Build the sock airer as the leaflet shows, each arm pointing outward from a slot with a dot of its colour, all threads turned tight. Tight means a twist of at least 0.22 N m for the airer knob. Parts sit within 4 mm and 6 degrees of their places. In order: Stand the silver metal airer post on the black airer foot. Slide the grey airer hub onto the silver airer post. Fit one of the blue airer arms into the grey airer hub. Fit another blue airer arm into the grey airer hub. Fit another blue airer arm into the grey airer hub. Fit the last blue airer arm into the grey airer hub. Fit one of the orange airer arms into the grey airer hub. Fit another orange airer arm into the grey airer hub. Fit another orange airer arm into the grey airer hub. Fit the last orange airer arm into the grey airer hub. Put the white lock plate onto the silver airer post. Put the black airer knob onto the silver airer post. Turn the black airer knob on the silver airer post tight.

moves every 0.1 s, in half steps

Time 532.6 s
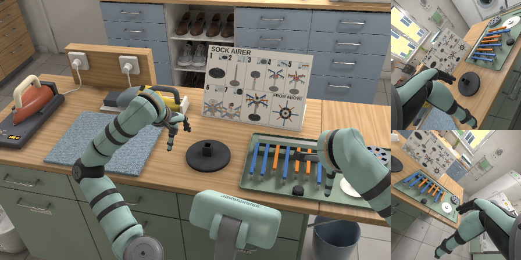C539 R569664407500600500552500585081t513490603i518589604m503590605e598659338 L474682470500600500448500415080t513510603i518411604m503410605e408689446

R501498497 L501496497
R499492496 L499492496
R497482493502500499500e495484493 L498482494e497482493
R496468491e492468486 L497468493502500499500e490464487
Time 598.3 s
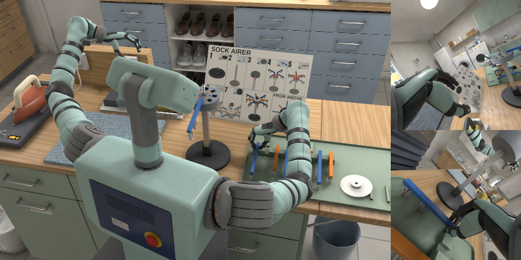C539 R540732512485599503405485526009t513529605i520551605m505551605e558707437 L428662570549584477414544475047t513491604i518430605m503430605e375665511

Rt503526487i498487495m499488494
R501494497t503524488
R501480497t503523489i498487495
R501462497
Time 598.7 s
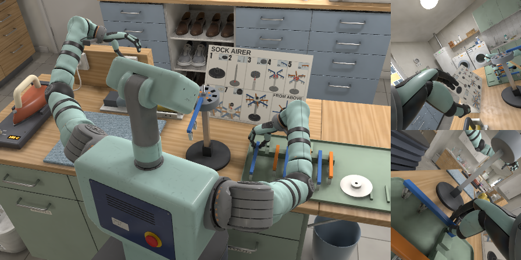C539 R540730512485599503405485526006t513532604i520550605m505551605e558706437 L428662570549584477414544475047t513491604i518430605m503430605e375665511

R501442497
R501422497t503521490
R499402496501504502500t502521491i498488495m500489495
R497384492500510500500t502520491m500490495
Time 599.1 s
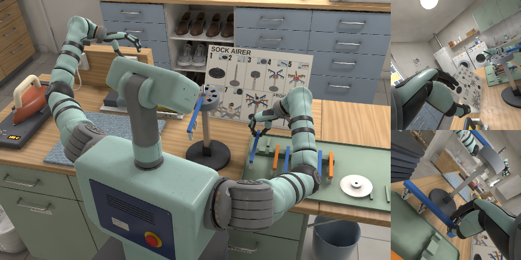C539 R540714512485599504405484528007t513531604i520550605m505550605e563699438 L428662570549584477414544475047t513491604i518430605m503430605e375665511

R493378486499522498500i498488496e530452502
R487376480496536498500t502519492i499489496m499490496e531456496
R484376477496544498500m499491496e533448495
R482378476496548498500e533436495
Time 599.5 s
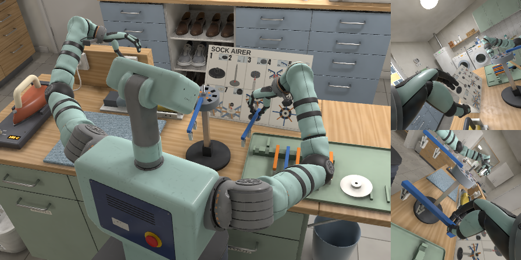C539 R537688509489599506414488550007t513531604i520550605m506551605e570688438 L428662570549584477414544475047t513491604i518430605m503430605e375666511

R480380477494548499500t502518493i498490496e527422501
R477382479493548500500t502517493m499491496e523412502
R464390486493552500500m499492496e511404509
R451400492494554499500i498491497e497402517
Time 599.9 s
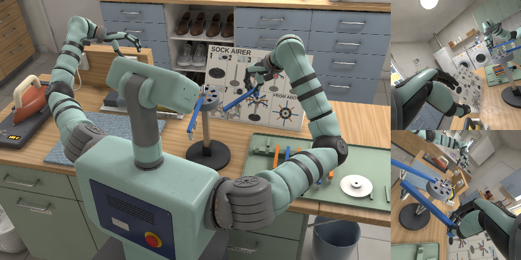C539 R532662505493600504439492579007t513531604i520550605m505550605e575669438 L428662570549584477414544475047t513491604i518430605m503430605e375665511

R436418502494554499500
R423436511493554500500
R410458519494552502500t502518492i498490496m500491496
R396476528494552502500
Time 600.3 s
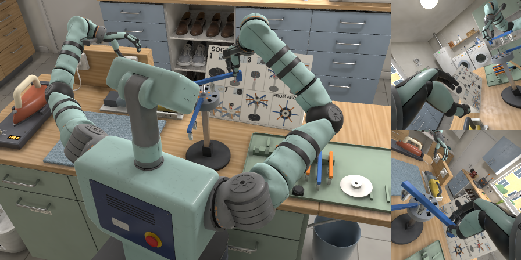C539 R515649507495600501476498597007t513531604i520550605m505550604e568647444 L428662570549584477414544475047t513491604i518430605m503430605e375665511

R389492536495550503500e412432552
R389504538495548503500t503520492i498490496e400448552
R390516537497546502500t503521491i498489496e392458548
R401526532497540502500m499490496e399474539
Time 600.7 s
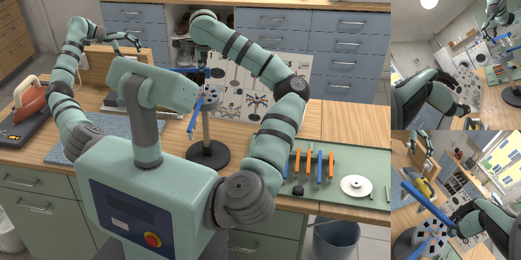C539 R490649516494600498513503599007t513531604i520550605m506550604e547633454 L428662570549584477414543475047t513491604i518430605m503430605e375665511

R436546519499526503500
R471560507501512502500m499491496
R494552499
R502534496t503519492
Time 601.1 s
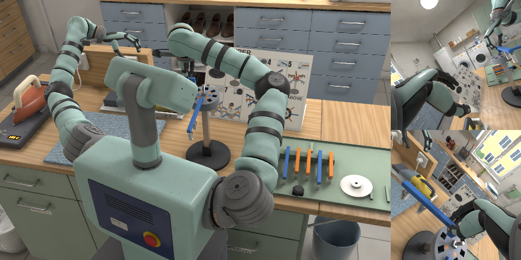C539 R481660519493600498526504597007t513531604i520550605m505550605e540635458 L427662570549584477414544475047t513491604i518430605m503430605e375665511

R499516496
hold
hold
hold
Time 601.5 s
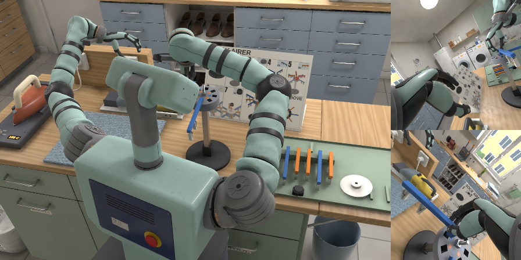C539 R481663519493600498525503597007t513531604i520550605m505550605e540637458 L427662570549584477414544475047t513491604i518430605m503430605e375665511

hold
hold
hold
hold
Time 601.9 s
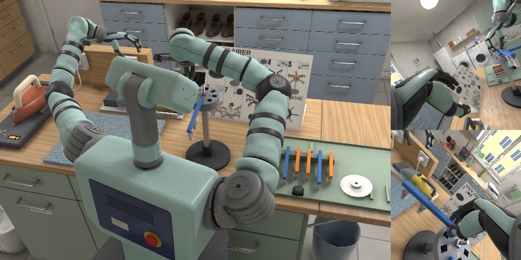C539 R481663519493600498525504597007t513531604i520550605m505550605e540637458 L428662570549584477414543475047t513491604i518430605m503430605e375665511

hold
R500498493509502499500
R499500488515502497500
R498500487518502498500
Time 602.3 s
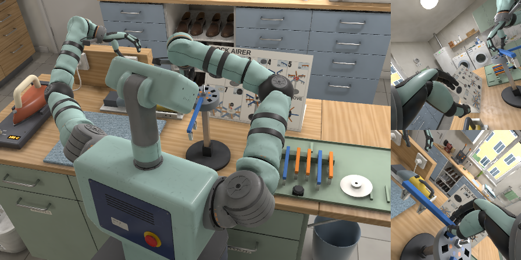C539 R481663518494600506526496596007t513531604i520550605m505550605e542637457 L427662570549584477414544475047t513491604i518430605m503430605e375665511

R499500488516502499500t502518493m500492497
R500498493509502499500
R499498496
Ri498490496
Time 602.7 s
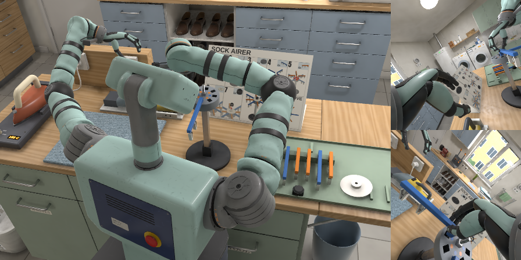C539 R481663518495599512527490596007t512530604i520549605m506550605e543637457 L428662570549584477414544475047t513491604i518430605m503430605e375665511

Rt502518493m499493497
Rt502517494i499491497
hold
hold
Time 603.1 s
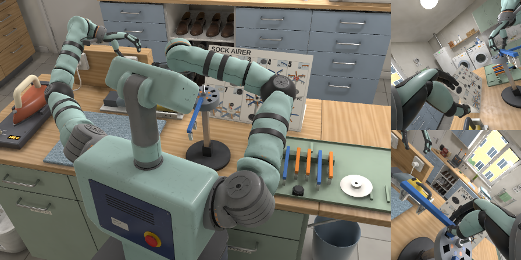C539 R481663518495599511527490596007t512530604i520549605m505550605e543637457 L428662570549584477414544475047t513491604i518430605m503430605e375665511

Rt502516494m500494497
Rt502515495i498492497
Rt502513495i498493497m500495498
hold
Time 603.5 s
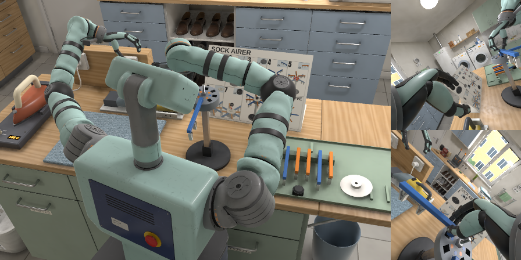C539 R481663518495599511527490596007t512530604i520549605m506550605e543637457 L428662570549584477414544475047t513491604i518430605m503430605e375665511

hold
R503500498498502501500t502514495
R506506501497504502500t503517494i499491497m499493497
R506508501t503518493i498490496m499492497
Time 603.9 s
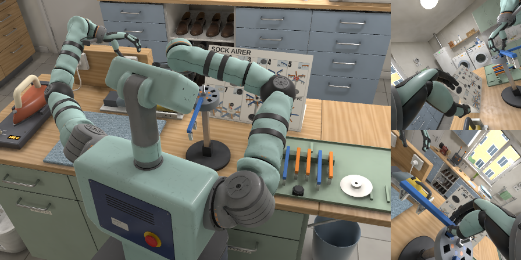C539 R481665518494599510529492595007t513530604i520550605m506550605e543637457 L428662570549584477414544475047t513491604i518430605m503430605e375665511

R503506498
R501506497500500500500
R501506497
hold
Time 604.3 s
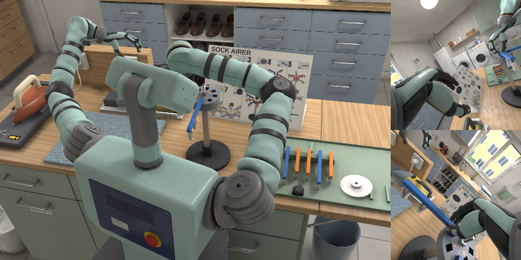C539 R481667518495599510529492595007t513530604i519550605m505550605e543638457 L428662570549584477414544475047t513491604i518430605m503430605e375665511

hold
hold
R502506496
R502516496
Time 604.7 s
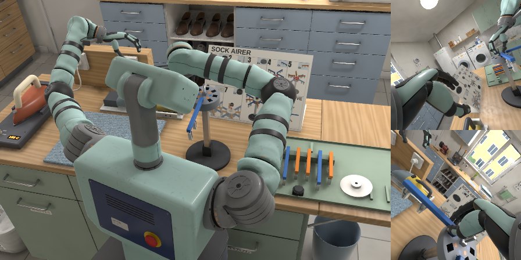C539 R481668518495599510529492595007t513530604i519550605m505550605e543639457 L428662570549584477414544475047t513491604i518430605m503430605e375665511

R501520497
R501518497
R501508497t502517494
hold
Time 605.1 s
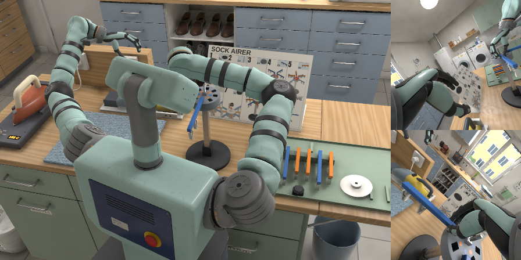C539 R481671519495599510529492595007t513530604i519550605m505550605e544641458 L428662570549584477414544475047t513491604i518430605m503430605e375665511

R502500496
R502500496
hold
Rt501513495i499492497m500495497
Rt501506498i500497499m500498499
R502498496t500499500i500501500m500500501
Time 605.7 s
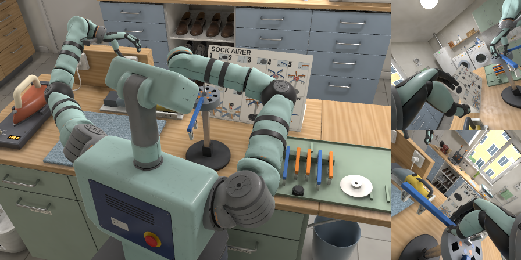C539 R481671518495599510529492595008t513530604i519550605m506550605e544641458 L428662570549584477414544475047t513491604i518430605m503430605e375665511

R502496496t500499500m500501500
Rt500498500i500502500m500502500
R501496497t500498500i500502500
R501492497t500496500i500504500m500504500
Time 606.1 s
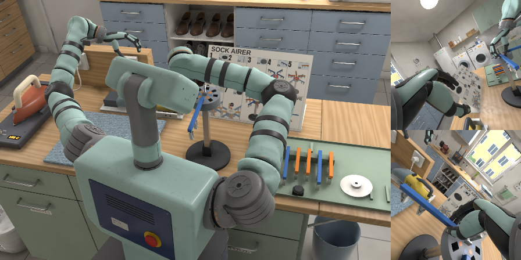C539 R481671518495599510529492595012t513528604i519552605m506552605e544641458 L428662570549584477414544475047t513491604i518430605m503430605e375665511

R501476497t500495500
R502458496500502500500
R517438489500506500500t500498500e497472492
R539426479500512500500i501500500e511460481
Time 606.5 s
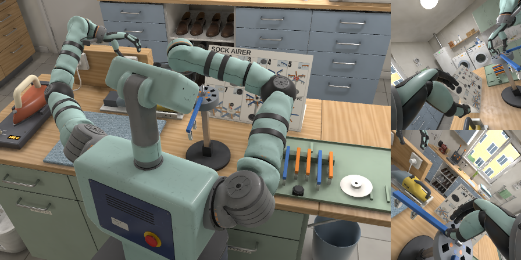C539 R483663518495599509531493595020t512523604i519555605m506556605e543636457 L427662570549584477414544475047t513491604i518430605m503430605e375665511

R573440468499522498500
R603466456497530499500
R618480450497536499500
R623488449496538498500
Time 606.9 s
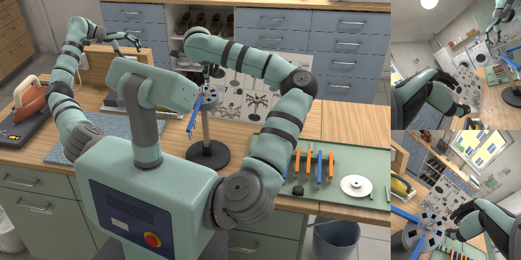C539 R503655510497599510550493586020t512523605i520555605m506556605e555627446 L428662570549584477414544475047t513491604i518430605m503430605e375666511

R620498453496540498500e558484442
R620508456496542498500e554494444
R619524462494542499500
R618542467494544499500
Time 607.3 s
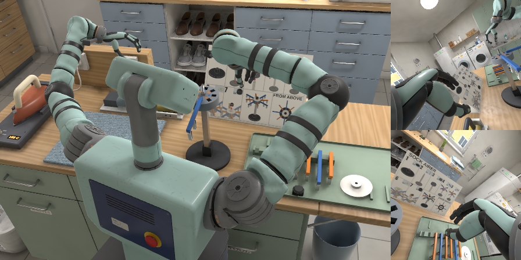C539 R529657502500600508574495568020t512523605i520555605m506556605e568624433 L428662570549584477414544475047t513491604i518430605m503430605e375665511

R614558472496544501500
R608570478497544499500
R600580484497544499500e528540488
R592588489496542501500
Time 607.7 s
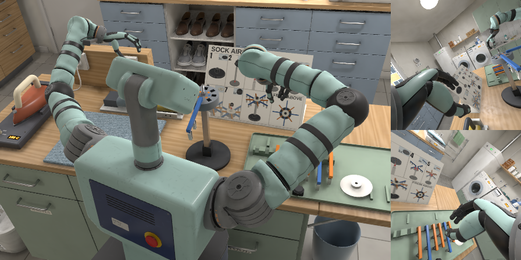C539 R553672497501600505592497540020t512523605i520555605m506556605e576630426 L428662570549584477414544475047t513491604i518430605m503430605e375665511

R587596493496540501500
R582600496497538499500
R578600498499538498500
R577602499500538500500
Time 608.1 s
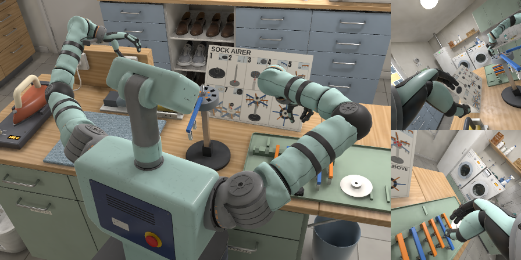C539 R571694497502600502599498511020t512523605i520555605m506556605e580640427 L428662570549584477414544475047t513491604i518430605m503430605e375665511

R575602498498536501500e508568516
R574600499498536501500
R564588498500532500500
R554570498500526500500
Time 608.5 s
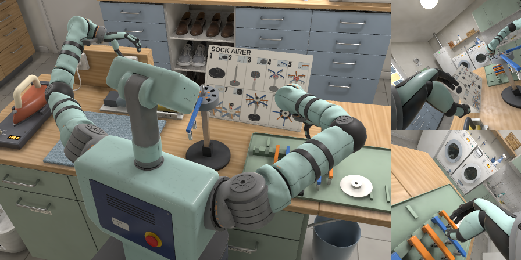C539 R587715498501600500599499484020t512523605i520555605m506556605e580653431 L428662570549584477414543475047t513491604i518430605m503430605e375665511

R539550498502518499500
R525534498502512499500
R513518498
R503506498
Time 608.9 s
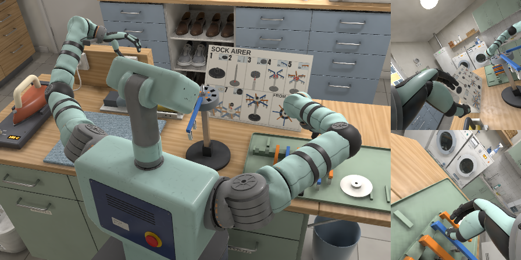C539 R593724498501600500597499474020t512523605i520555605m506556605e580659432 L428662570549584477414544475047t513491604i518430605m503430605e375665511

hold
hold
hold
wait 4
R502506496501502502500
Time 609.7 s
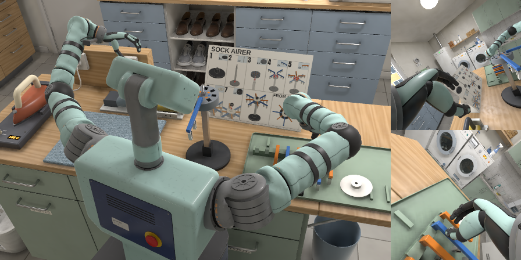C539 R593724498501600500597499475020t512523605i520555605m506556605e580659432 L428662570549584477414544475047t513491604i518430605m503430605e375665511

R502516496
R502526496
R502530496
R501524497
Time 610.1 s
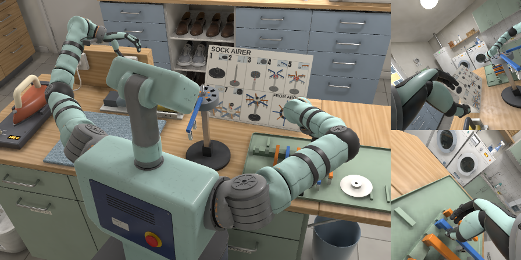C539 R593730498500600500596500474020t512523605i520555605m506556605e579663433 L428662570549584477414544475047t513491604i518430605m503430605e375665511

R501516497
R499508496
R499504496
hold
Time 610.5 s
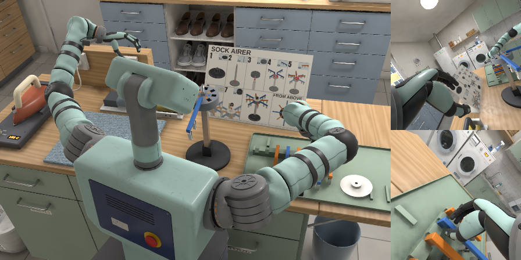C539 R593732498501600500596499474020t512523605i520555605m506555605e579664433 L427662570549584477414544475047t513491604i518430605m503430605e375665511

hold
R501504497t500503500i500498500m500498501
Rt500505500i500496500m500496501
Rt500505500i500496500
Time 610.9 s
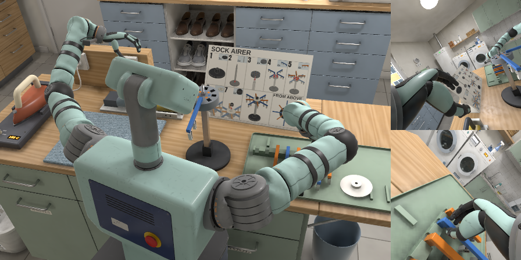C539 R593732498501600500596499474014t512526605i520553605m506552605e579664433 L427662570549584477414544475047t513491604i518430605m503430605e375665511

Rt500505500i500495500m500496500
Rt500504499i499499500m500499500
Rt502515495i498494498m499493497
R501500497t503525488i498489495m499488494
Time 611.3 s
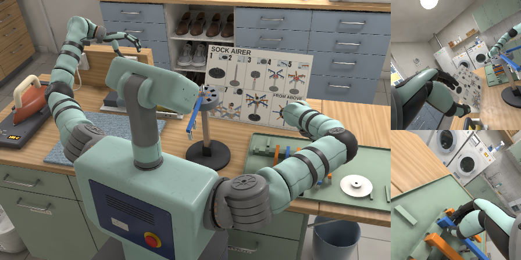C539 R593732498501600500596499474008t513530604i519550605m505550605e579664433 L428662570549584477414544475047t513491604i518430605m503430605e375665511

R501484497t503526487i498487494m499487493
R501464497t503525488i498487495m499486493
R499434496t503525488i498486495
R498410497500498500500
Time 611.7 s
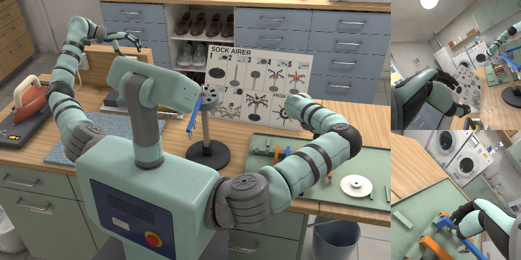C539 R593722498500600501597500474006t513531604i520549605m504549605e580659432 L428662570549584477414543475047t513491604i518430605m503430605e375665511

R492392498498488501500t503524489i498487495m500487494
R486382500498476501500t503522490i497489495m500488494
R476394504498462501500t502520492i497490496m500489495
R469412508498448501500t502518493i498491497m500490496
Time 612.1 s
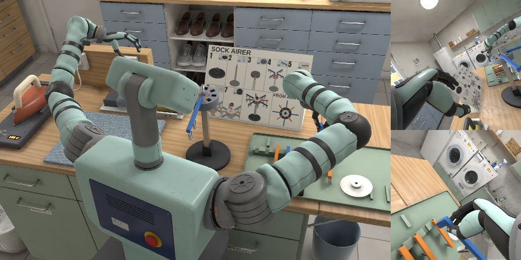C539 R589699499500600500600500497007t513530604i519549605m505549605e581647427 L427662570549584477414544475047t513491604i518430605m503430605e375665511

R466422511498444501500t502516494i499492497m500491496
R463424510497442499500t501516494
R462426508499442498500t501515494i499493497m500492496
R462426508500442500500t501514495
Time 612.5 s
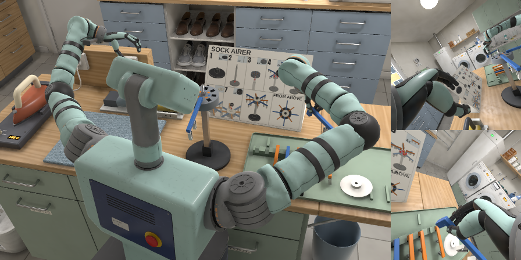C539 R581683502501600499592499540007t513530604i520549605m506549605e583642422 L428662570549584477414544475047t513491604i518430605m503430605e375665511

R461430509498442501500
R456438510497442499500t501516494
R451444513499442498500
R450450514500442500500
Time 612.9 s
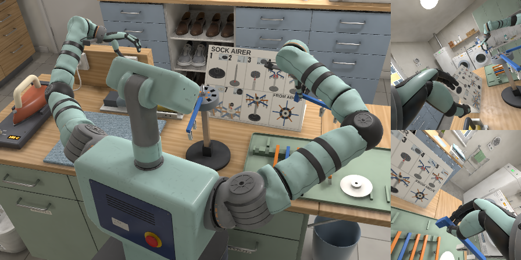C539 R570670505503600498565499576007t512530604i520549605m506549605e583641420 L428662570549584477414544475047t513491604i518430605m503430605e375665511

R445456515498442501500t502517493m499491495
R441460516500442500500
R439466517500442500500e492514524
R436470516499442498500t502519492i498492497m498490495e489518534
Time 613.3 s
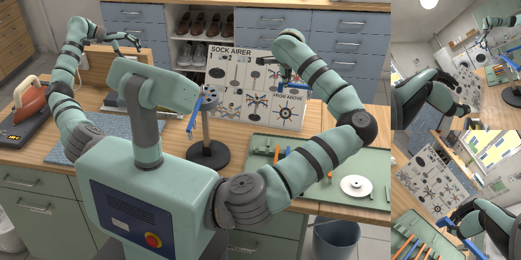C539 R557662509504600499526500596007t513530604i520549605m506549605e582642423 L428662570549584477414543475047t513491604i518430605m503430605e375666511

R433474518500442500500t502520492i498491497e486516536
R431478519502442499500m499489495
R428484519502442499500t502521491i499490496
R427486520500442500500
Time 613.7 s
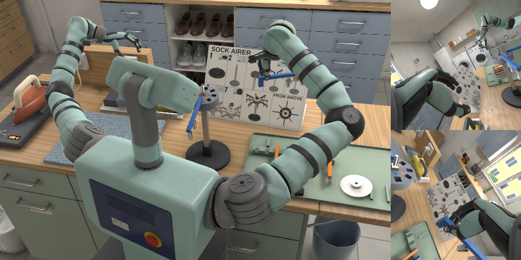C539 R541658514505600501482500598007t513530604i520549605m506549605e578644431 L428662570549584477414544475047t513491604i518430605m503430605e375665511

R425490521502442499500t502520492i498491497
R422492521502444499500t501519492i498492497
R422492521502444499500t501518493i498493497m498490495
R422492521502442499500t501517493
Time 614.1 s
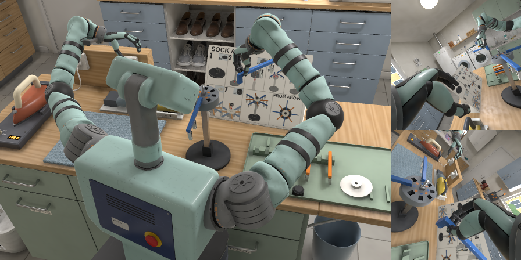C539 R524656519506600504442500581007t512530604i520549605m506549605e570647442 L428662570549584477414543475047t513491604i518430605m503430605e375665511

R422492521502442499500
R422494521502442499500
R422494521503444501500t502519492i499492497
R427496520503446501500i499491497m500489494
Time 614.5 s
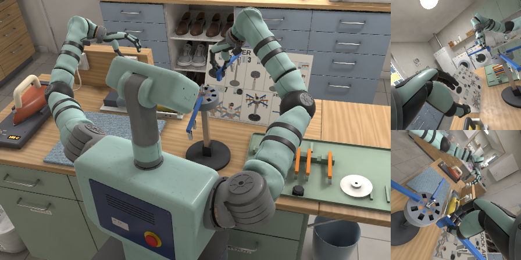C539 R506656525503600506413500549007t512530604i520549605m505549605e555647454 L428662570549584477414543475047t513491604i518430605m503430605e375665511

R436508516503452498500t502520492
R450522512502462499500
R472528504503478501500t502519492i498492497
R490526499503492501500
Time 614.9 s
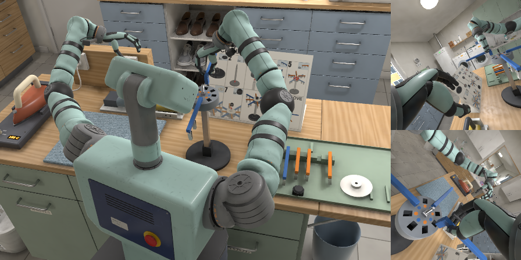C539 R497661528502600508404500526007t513530604i520549605m507549605e544649460 L427662570549584477414544475047t513491604i518430605m503430605e375665511

R499514496t502518493i499493498m498490495
hold
hold
Rt501517493
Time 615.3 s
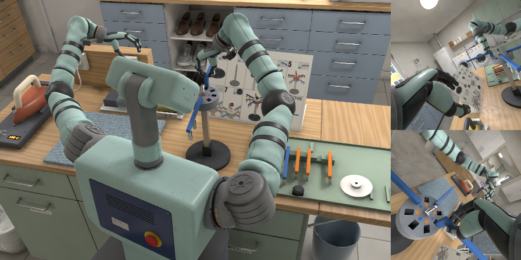C539 R497662527502600509404500526007t513530604i520549605m506549605e544650460 L428662570549584477414544475047t513491604i518430605m503430605e375665511

Rt501516494
Ri498494497m498491495
Rm498491496
Rt501515494i499494498
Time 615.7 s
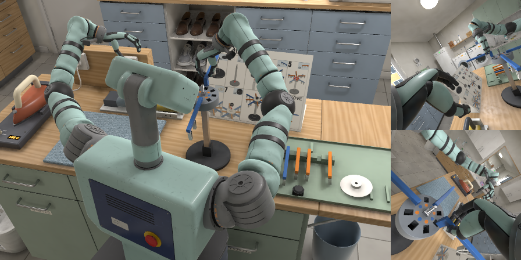C539 R497662528502600509404500526007t513530604i520550605m504549605e544650460 L428662570549584477414544475047t513491604i518430605m503430605e375665511

Rt501518492i499492497m500490495
Rt502521491i499490496m500489494
hold
Rt502522491m499488494
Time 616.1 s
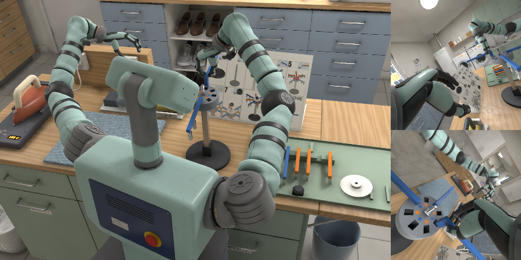C539 R497662528502600509404500526007t513530604i521549604m505549604e544650460 L428662570549584477414544475047t513491604i518430605m503430605e375665511

R499498496500498500500i498491497
R498500494500496500500t501521491m500489494
R497502495500492500500
R497506495498492501500
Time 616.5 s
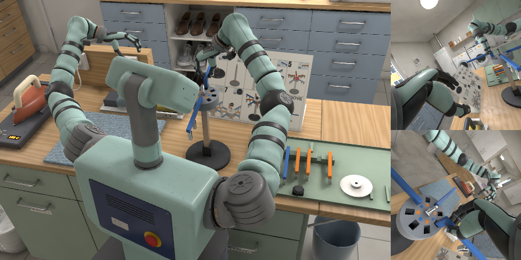C539 R496663527502600508402500522007t512530604i520549605m506549604e543651460 L428662570549584477414544475047t513491604i518430605m503430605e375665511

R497510495498494501500t501519492i498492497m499490495
R498510494
R501510494t501518493i498493497
R502514496
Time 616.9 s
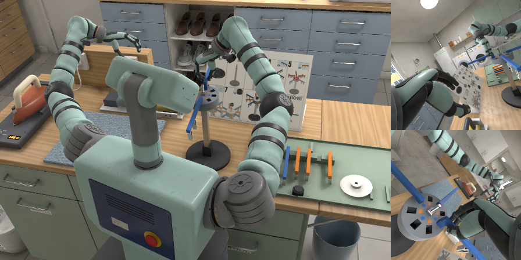C539 R496666527501600508402500520007t512530604i519549605m505549604e543653460 L428662570549584477414544475047t513491604i518430605m503430605e375665511

R502518496
R501518497
R501516497t501520492i499491497
hold
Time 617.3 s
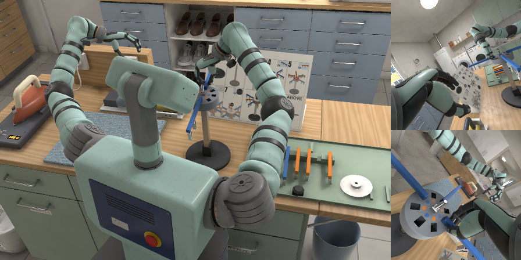C539 R496671527501600507402500520007t512530604i520549605m505549605e544656460 L428662570549584477414544475047t513491604i518430605m503430605e375665511

R502500496
hold
hold
hold
Rt501515494i499494498m500492496
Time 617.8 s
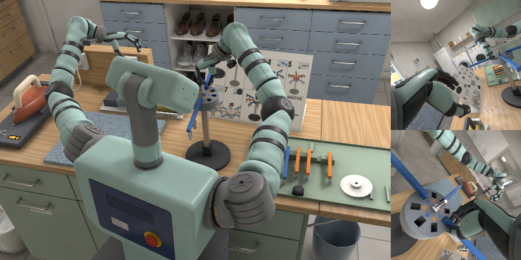C539 R496671527501600508402500520007t512530604i520549605m505549605e544656460 L428662570549584477414544475047t513491604i518430605m503430605e375665511

R499496496t500506498i500498499m500497498
R499494496t500499500i500501500m500501500
Rt500499500i500501500
R502494496t500499500i500502500m500501500
